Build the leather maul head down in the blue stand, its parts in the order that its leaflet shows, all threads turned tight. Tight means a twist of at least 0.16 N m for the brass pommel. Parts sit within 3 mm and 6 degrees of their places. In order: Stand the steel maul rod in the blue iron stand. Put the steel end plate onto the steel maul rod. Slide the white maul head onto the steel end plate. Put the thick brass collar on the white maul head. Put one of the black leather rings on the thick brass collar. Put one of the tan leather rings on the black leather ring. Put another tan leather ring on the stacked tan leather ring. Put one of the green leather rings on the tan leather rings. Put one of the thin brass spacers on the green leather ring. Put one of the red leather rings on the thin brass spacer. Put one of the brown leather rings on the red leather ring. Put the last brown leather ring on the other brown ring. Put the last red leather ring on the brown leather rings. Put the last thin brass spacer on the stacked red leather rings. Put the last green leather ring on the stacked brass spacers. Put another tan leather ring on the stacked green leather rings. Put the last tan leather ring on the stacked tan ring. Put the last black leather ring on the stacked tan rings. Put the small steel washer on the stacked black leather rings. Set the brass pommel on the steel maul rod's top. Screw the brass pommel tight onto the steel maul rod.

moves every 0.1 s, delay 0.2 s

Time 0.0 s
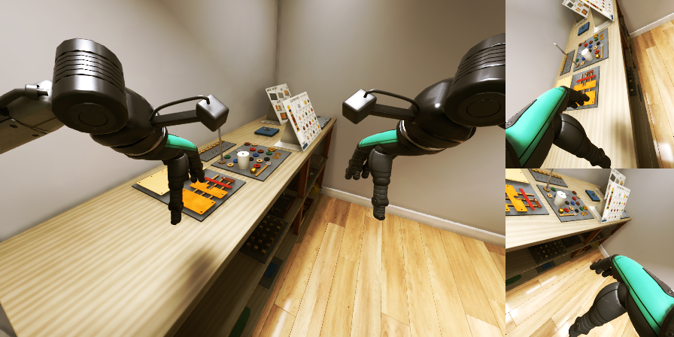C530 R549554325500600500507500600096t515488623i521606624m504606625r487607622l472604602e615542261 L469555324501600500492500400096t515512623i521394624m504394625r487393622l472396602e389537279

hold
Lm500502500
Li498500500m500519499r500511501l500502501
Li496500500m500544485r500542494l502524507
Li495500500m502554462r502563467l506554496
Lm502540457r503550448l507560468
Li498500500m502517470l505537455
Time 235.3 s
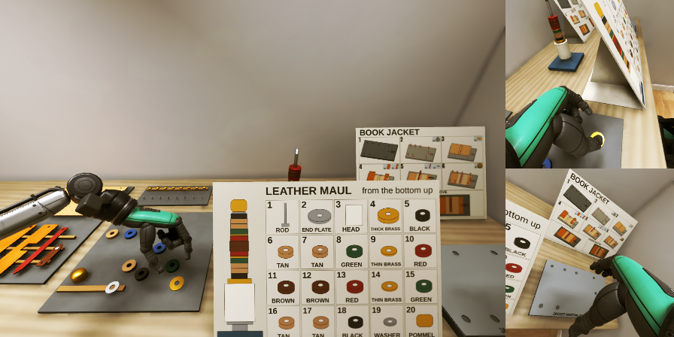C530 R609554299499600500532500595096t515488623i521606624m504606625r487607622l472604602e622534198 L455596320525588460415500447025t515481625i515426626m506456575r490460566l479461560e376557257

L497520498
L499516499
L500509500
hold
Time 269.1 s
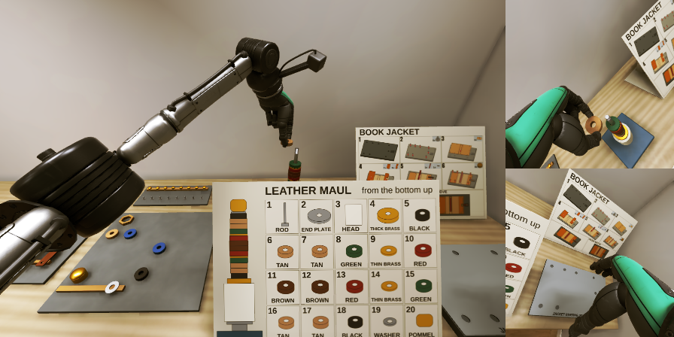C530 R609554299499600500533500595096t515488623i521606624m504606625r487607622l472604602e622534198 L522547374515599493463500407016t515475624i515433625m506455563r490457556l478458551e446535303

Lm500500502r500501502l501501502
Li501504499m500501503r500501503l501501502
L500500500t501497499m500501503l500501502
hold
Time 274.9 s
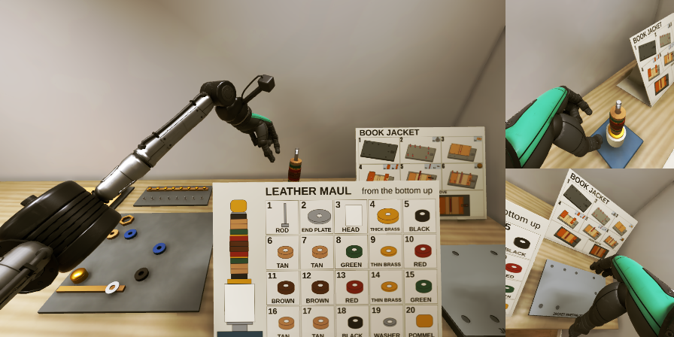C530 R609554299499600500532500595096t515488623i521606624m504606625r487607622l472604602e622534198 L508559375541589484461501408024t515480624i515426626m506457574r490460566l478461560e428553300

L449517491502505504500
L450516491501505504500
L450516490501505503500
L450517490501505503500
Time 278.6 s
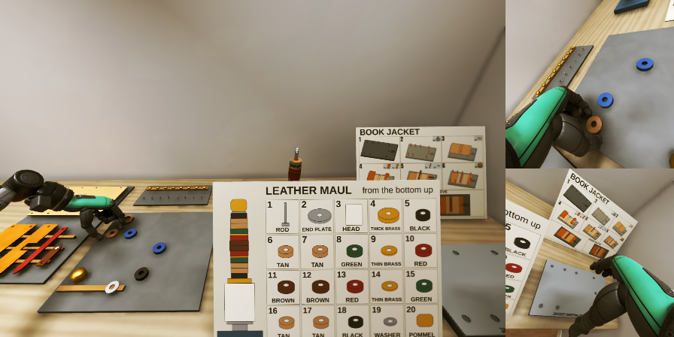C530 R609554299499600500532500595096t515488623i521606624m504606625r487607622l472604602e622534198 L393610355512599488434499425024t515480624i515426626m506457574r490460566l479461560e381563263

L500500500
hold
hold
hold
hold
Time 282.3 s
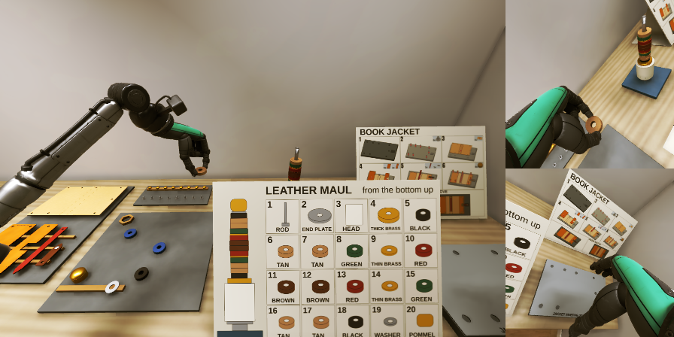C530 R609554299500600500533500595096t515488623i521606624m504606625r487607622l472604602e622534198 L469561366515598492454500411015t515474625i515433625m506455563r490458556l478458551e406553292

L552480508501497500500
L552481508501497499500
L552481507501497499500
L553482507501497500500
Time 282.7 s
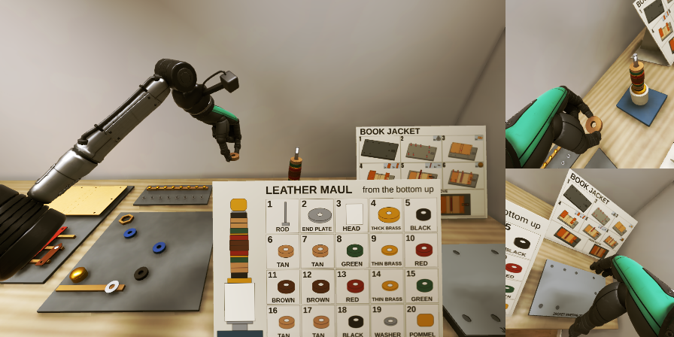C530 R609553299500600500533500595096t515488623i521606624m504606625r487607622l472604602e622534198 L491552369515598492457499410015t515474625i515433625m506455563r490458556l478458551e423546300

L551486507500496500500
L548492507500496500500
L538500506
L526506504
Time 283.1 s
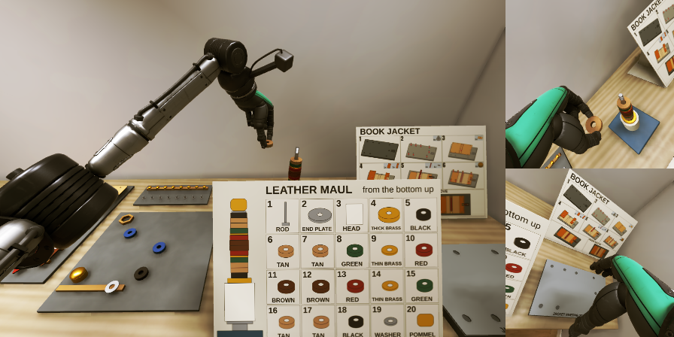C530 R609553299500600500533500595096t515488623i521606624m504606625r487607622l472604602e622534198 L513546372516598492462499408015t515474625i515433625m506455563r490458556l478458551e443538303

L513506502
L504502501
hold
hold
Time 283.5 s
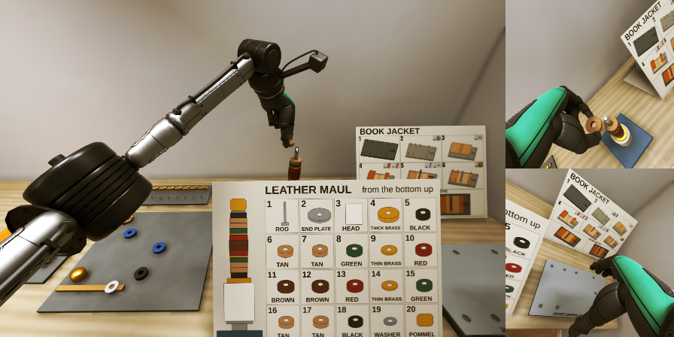C530 R609553299499600500532500595096t515488623i521606624m504606625r487607622l472604602e622534198 L523548373516598493463499407015t515474625i515433625m506455563r490458556l478458551e449537302

L500500500
L502500500
L504500499
L505500499
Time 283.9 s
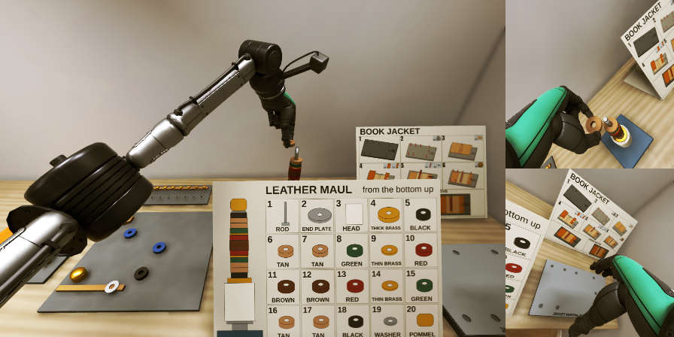C530 R609553299499600500532500595096t515488623i521606624m504606625r487607622l472604602e622534198 L523548374516598493463500407015t515474625i515433625m506455563r490458556l478458551e449537302

L505500499
L505500499501500500500e502497500
L505500499e500497499
L505500498
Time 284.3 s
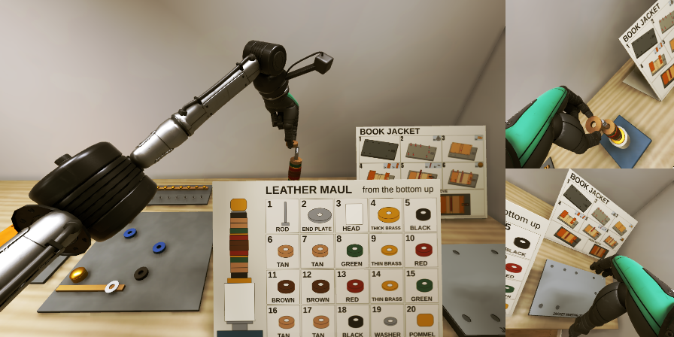C530 R609553299499600500532500595096t515488623i521606624m504606625r487607622l472604602e622534198 L525548373516598493463500407015t515474625i515433625m506455563r490458556l478458551e451537302

L505501498500499500500
L505501499
L505500499
L503500499
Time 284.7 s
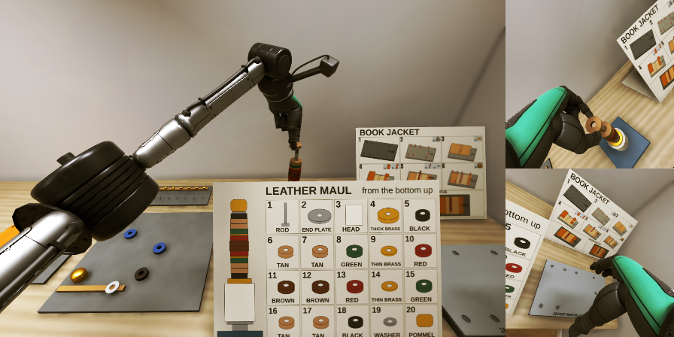C530 R609554299499600500533500595096t515488623i521606624m504606625r487607622l472604602e622534198 L528549373516598494464500407015t515474625i515433625m506455563r490458556l478458551e452536302

L501501500
L500503500
L500505500
L499506500
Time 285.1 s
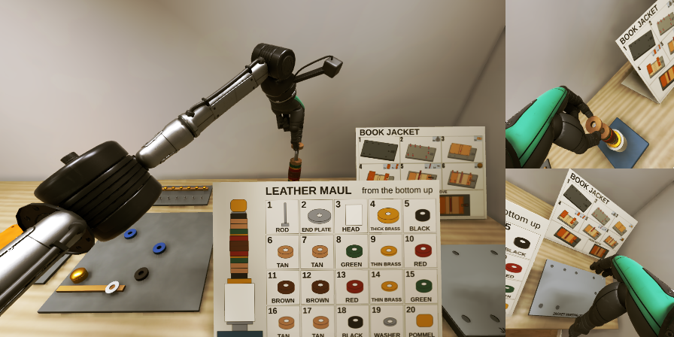C530 R609554299499600500533500595096t515488623i521606624m504606625r487607622l472604602e622534198 L529549373516599494464500407015t515474625i515433625m506455563r490458556l478458551e453536302

L500498500
hold
hold
hold
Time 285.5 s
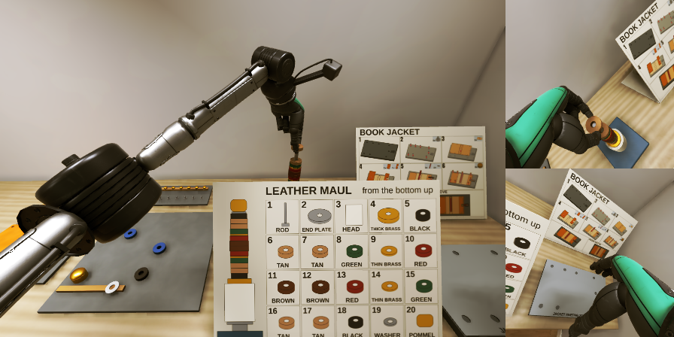C530 R609554299499600500533500595096t515488623i521606624m504606625r487607622l472604602e622534198 L529549373516598494464500407015t515474625i515433625m506455563r490458556l478458551e453537302

hold
hold
L499500500
L499499500
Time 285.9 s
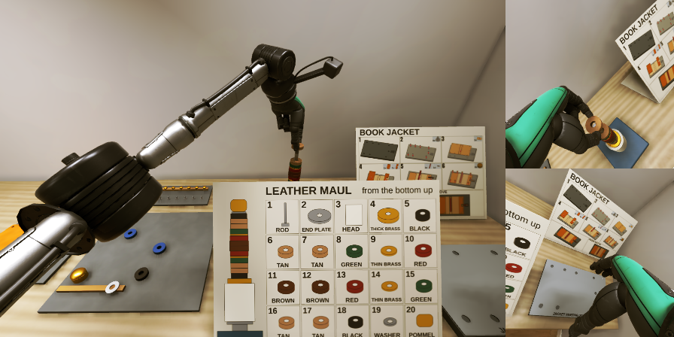C530 R609554299499600500532500595096t515488623i521606624m504606625r487607622l472604602e622534198 L529549373516598494464500407015t515474625i515433625m506455563r490458556l478458551e453537302

L499498500
hold
Lt499490497i502509498r500499499
L499500499
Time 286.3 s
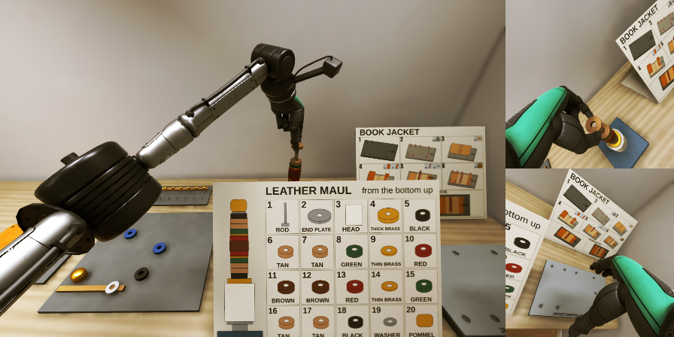C530 R609554299499600500532500595096t515488623i521606624m504606625r487607622l472604602e622534198 L528549373516599494464500407015t515474625i515433625m506455563r490458556l478458551e453536302

L499501499
L500503500
L500504500t502491498
L500506500
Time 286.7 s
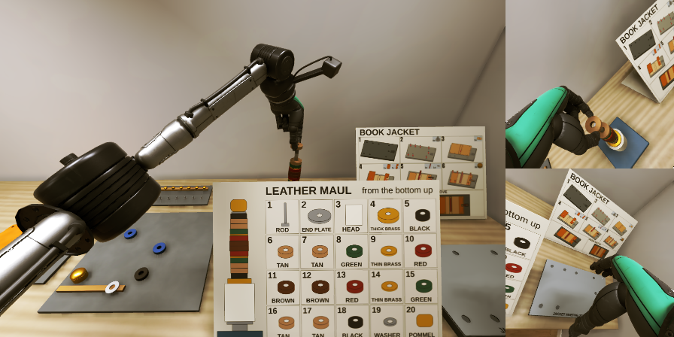C530 R609554299499600500532500595096t515488623i521606624m504606625r487607622l472604602e622534198 L528549373516598494464500407015t513474624i516433626m506455563r490457556l478458551e452537302

L500506500t502494499i500507499m500500501r500500501l500500501
L500505500t501495499i500505499m500501502r500501502l500501502
L500504500m500501503r500501503
Lm500501503l501501502
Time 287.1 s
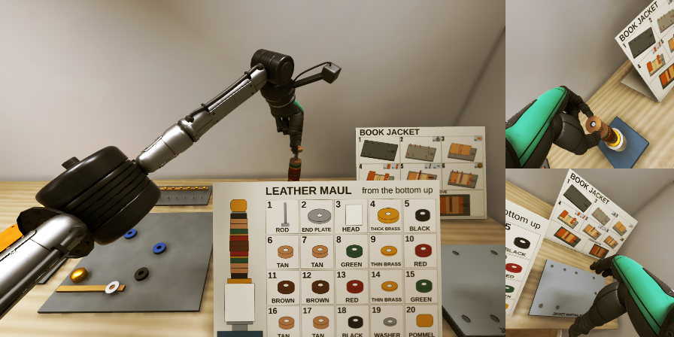C530 R609554299499600500532500595096t515488623i521606624m504606625r487607622l472604602e622534198 L528552373516599494464500407015t514474624i515432626m506455564r490458557l478459552e452538302

Lr500500502
hold
hold
L498506500497501493500
L497512500494501487500
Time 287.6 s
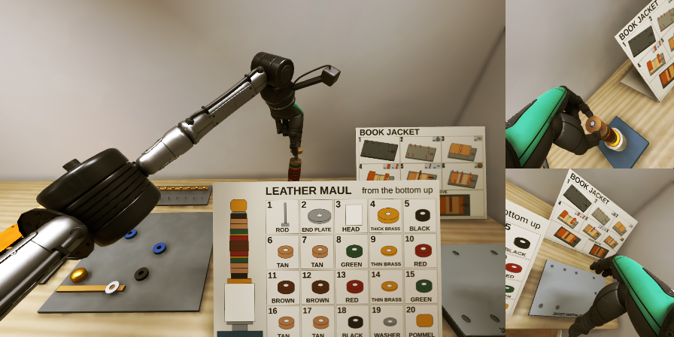C530 R609554299499600500532500595096t515488623i521606624m504606625r487607622l472604602e622534198 L528552373516598494464500407015t514474624i515432626m507456566r490458559l479460553e452539302

L496514501493500484500
L497512501494499485500
L498508500497500491500
L500503499499500497500
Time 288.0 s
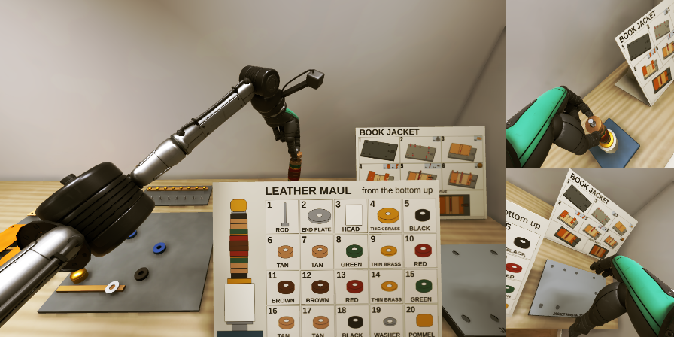C530 R609554299499600500532500595096t515488623i521606624m504606625r487607622l472604602e622534198 L528557373533593486463500407015t515474624i515432626m507456566r490458560l479460554e446548302

hold
hold
hold
Lm500500502r500500501l500500501
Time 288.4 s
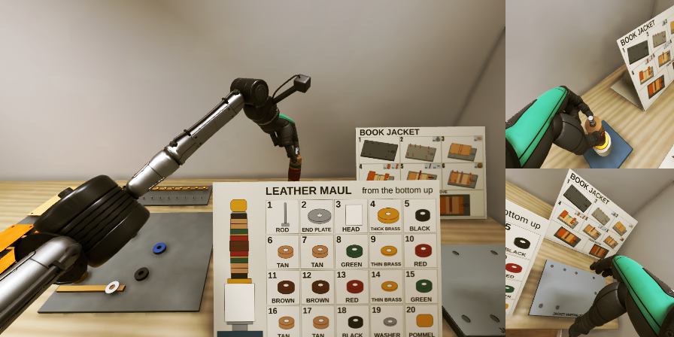C530 R609554299499600500533500595096t515488623i521606624m504606625r487607622l472604602e622534198 L528558373538591485464500407015t514474624i515432626m507456566r490458560l479460554e445549302

Lt500498500i500503500m500500501
Lt499500500i500500501m500500499r500500499l500500499
Lt500501500i500499500m500500499r500500499l500500499
Lt500502500i500499500
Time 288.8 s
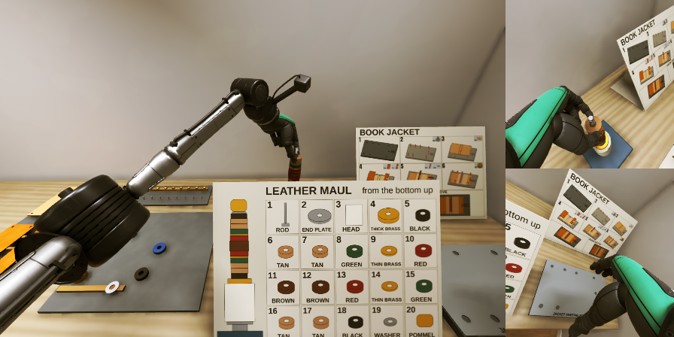C530 R609554299499600500533500595096t515488623i521606624m504606625r487607622l472604602e622534198 L528558373538591485464500407016t514475624i515432626m507456567r490458560l479460554e445549302

Lt500502500i500498499
Lt500503500i500497500
Lt501503500i500495500m500500502r500500502l500500502
Lt501503500i500497500m500500505l501502503
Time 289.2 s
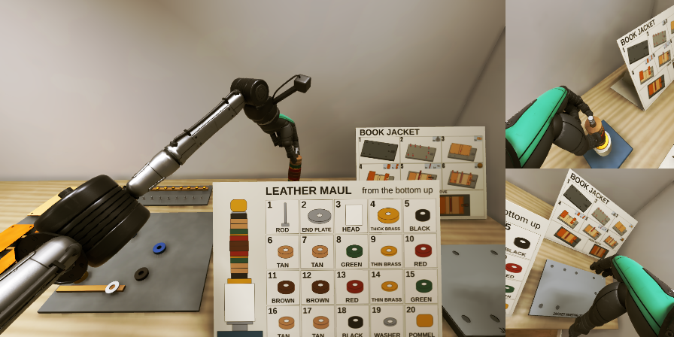C530 R609554299499600500532500595096t515488623i521606624m504606625r487607622l472604602e622534198 L528558373538591485464500407019t514477624i515430626m507456566r490458559l478460553e445549302

Lm500500506l501502503
Lm500500505r500500502l501501503
L500499500l500500502
Lr500500502
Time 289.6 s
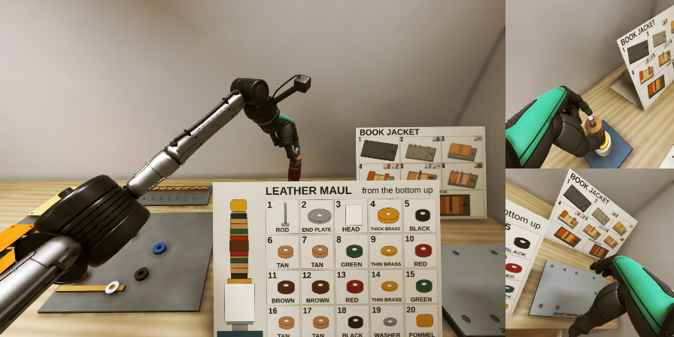C530 R609554299499600500532500595096t515488623i521606624m504606625r487607622l472604602e622534198 L528558373538591485464500407023t515480624i515426626m507457571r490458561l479461556e445549302

L494496502m500500501r499500502l500500501
L483492506l500500501
L469492505500502500500l500500501
L459497499501506501500r500501501
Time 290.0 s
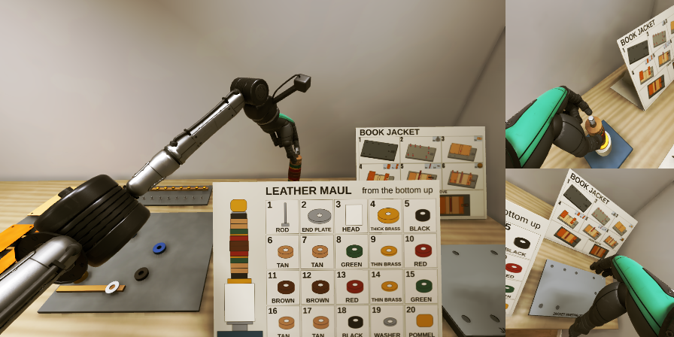C530 R609554299499600500532500595096t515488623i521606624m504606625r487607622l472604602e622534198 L526557373538591485464500407024t515480624i515426626m507457574r490458564l479461558e443548302

L455506490502509502500
L455514481502511502500e457519491
L457520476502513502500r500501501e456521487
L458522474502514503500
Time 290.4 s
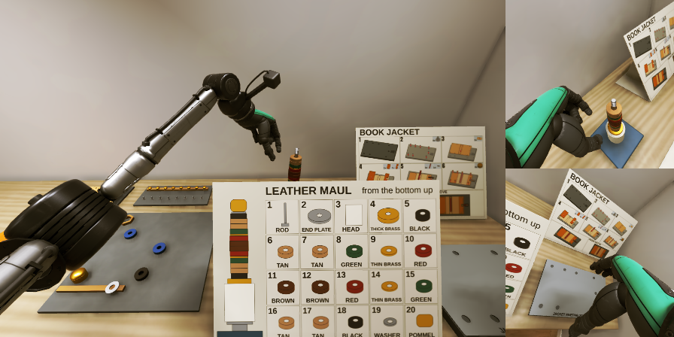C530 R609554299499600500532500595096t515488623i521606624m504606625r487607622l472604602e622534198 L509557372535592484455501411024t515480624i515426626m507457574r490459565l478461559e429554300

L458522473502514503500
L458522473502514503500
L458522474502514503500
L458522474502514503500
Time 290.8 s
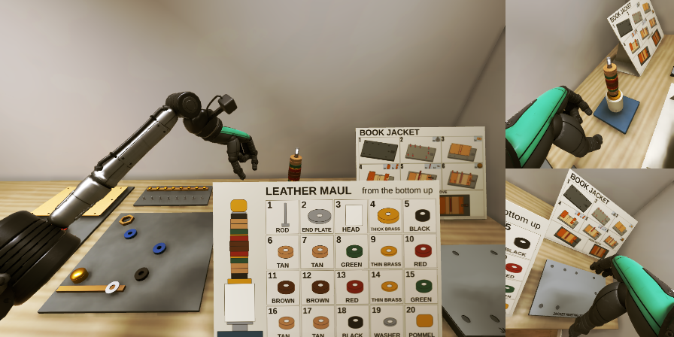C530 R609554299499600500532500595096t515488623i521606624m504606625r487607622l472604602e622534198 L493565362529594482441503419024t515480624i515426626m507457574r490460566l478461559e416561295

L458522473502514502500
L458522473502514502500
L458522474502514503500
L458522474501513503500
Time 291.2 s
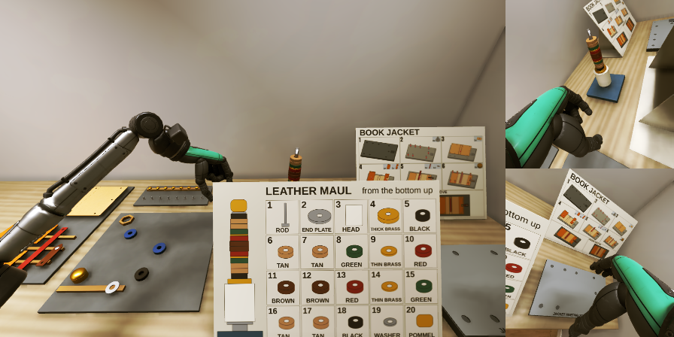C530 R609554299499600500532500595096t515488623i521606624m504606625r487607622l472604602e622534198 L473576350521596481425503434024t515480624i515426626m507457574r490460566l478461559e398568281

L458522473501512502500
L458523474502511502500
L459524474502512502500e474491467
L459526474501512503500
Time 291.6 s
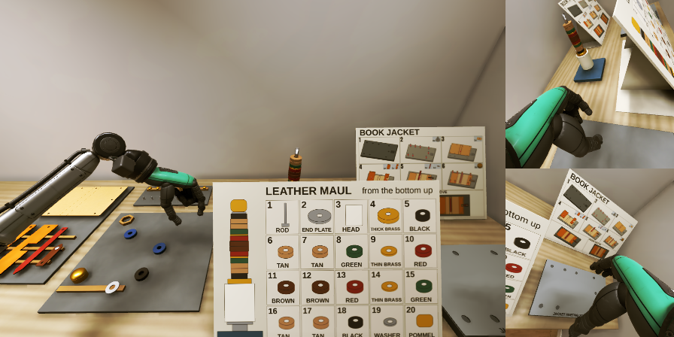C530 R609554299499600500532500595096t515488623i521606624m504606625r487607622l472604602e622534198 L457584340514597481415502447024t515480624i515426626m507457574r490460566l478461559e389568271

L461527476501512503500
L466528479502510502500
L473528483501507501500
L480524488
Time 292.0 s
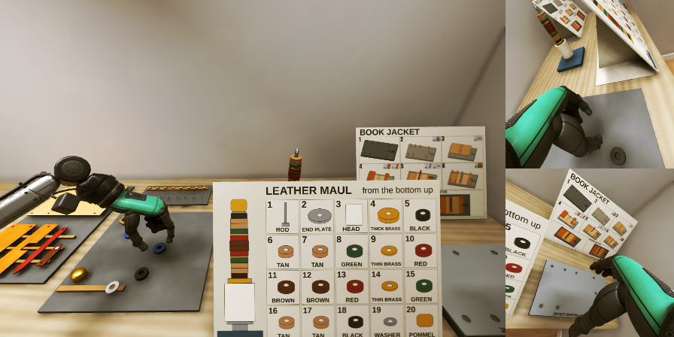C530 R609554299499600500532500595096t515488623i521606624m504606625r487607622l472604602e622534198 L439595330508598483407501463024t515480624i515426626m507457574r490460566l478461559e378564257

L488517493
hold
hold
hold
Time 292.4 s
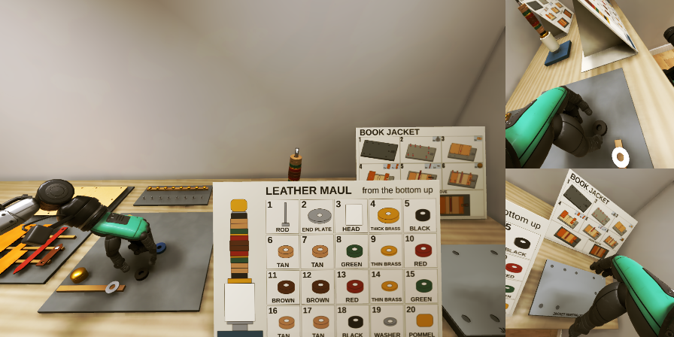C530 R609554299499600500532500595096t515488623i521606624m504606625r487607622l472604602e622534198 L430606325506598483405500468024t515480624i515426626m507457574r490460566l478461559e375560250

L500501499t500499500i500501499
L500502498
L500503498500500501500i500501500
L500504499
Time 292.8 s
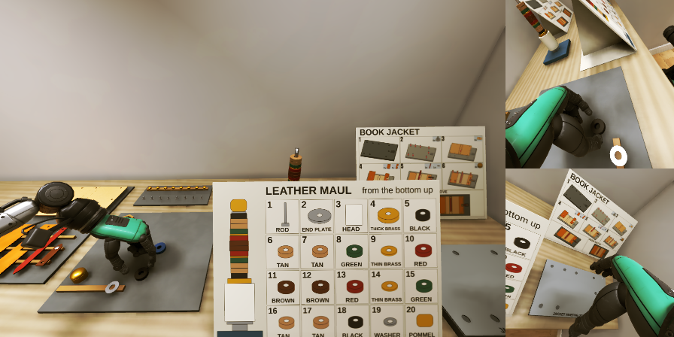C530 R609554299499600500532500595096t515488623i521606624m504606625r487607622l472604602e622534198 L430606324506598483405500468022t515479624i515427625m507457574r490460566l478461559e374560250

L500505500
L500505500
L500505500
L500505500
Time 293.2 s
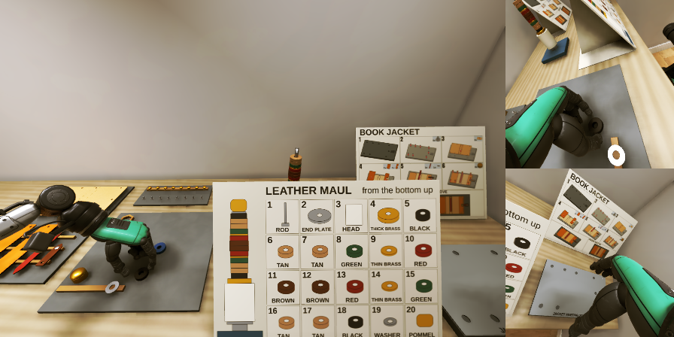C530 R609554299499600500532500595096t515488623i521606624m504606625r487607622l472604602e622534198 L430608324505598483405499468022t515479624i515427626m507457574r490460566l478461559e374560250

L500504500
L500503500
L500503500
L500503500
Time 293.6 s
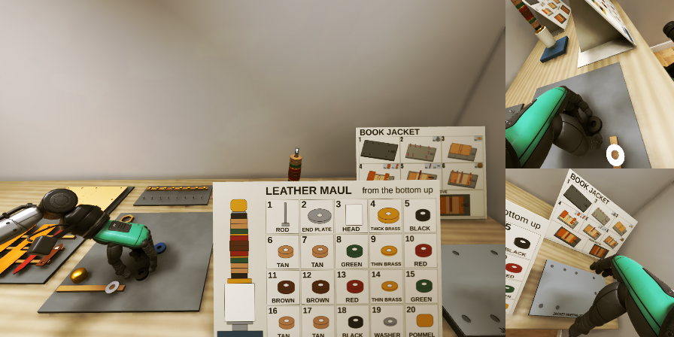C530 R609554299499600500532500595096t515488623i521606624m504606625r487607622l472604602e622534198 L430610324505598483405499468022t515479624i515427626m507457574r490460566l478461559e375561250

L500503500
L500500500
hold
hold
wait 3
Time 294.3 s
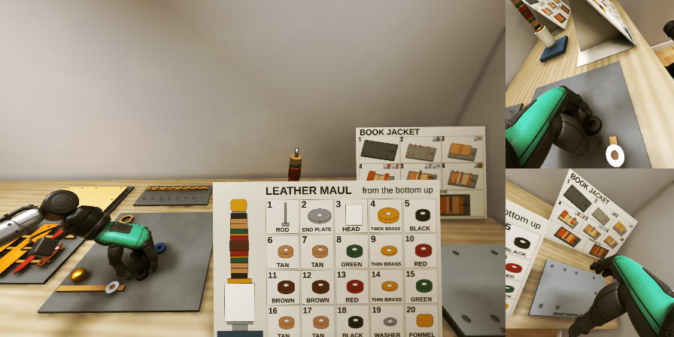C530 R609554299499600500533500595096t515488623i521606624m504606625r487607622l472604602e622534198 L430611324505598483405499468022t515479624i515427626m507457574r490460566l478461559e375561250

Lt500497500i500504500
Lt500496500i500505500
Lt500496500i500506500
Lt500496500i500506500
Lt500496500i500506500
Lt500501500i500502499
L499500499t500496499i500506498m500500499r500500499
